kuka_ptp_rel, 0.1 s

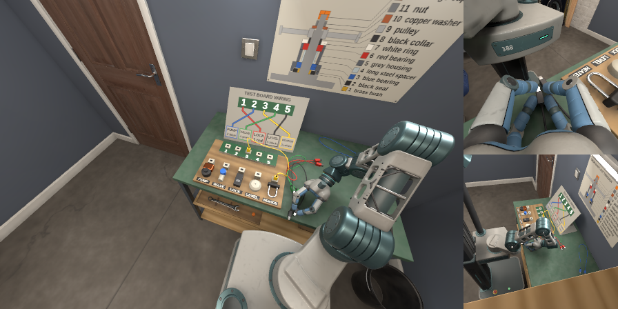R joints 33 -18 43 123 -39 66 0, 320 -7 29, -72 45 -53, 69 40 -60, 22, tips 0 -20 156, 18 0 155, 0 21 156, -22 0 156. Torso joints 562. Base. Head 20 52. Camera 11 188 707, 58 21 -79, 33 -94 0

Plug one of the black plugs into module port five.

PTP_REL {A1 -0.17, A2 0.37, A3 -0.97, A4 0.39, A5 -0.55, A6 0.56, A7 0.55}
GRIP(18.4)
SET_thumb({thumb_x 0.0, thumb_y 1.1, thumb_z -0.3})
